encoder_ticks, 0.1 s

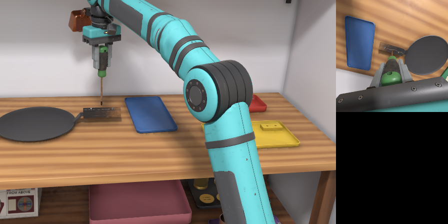R joints -38 23 58 0 97 -6, 708 509 212, 2 2 -100, -70 72 0, 32. Camera -545 247 636, 91 3 -42, 6 -100 6
1614,2314,2713,2049,3148,1979,32

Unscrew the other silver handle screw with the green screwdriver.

1619,2307,2723,2047,3144,2386,22
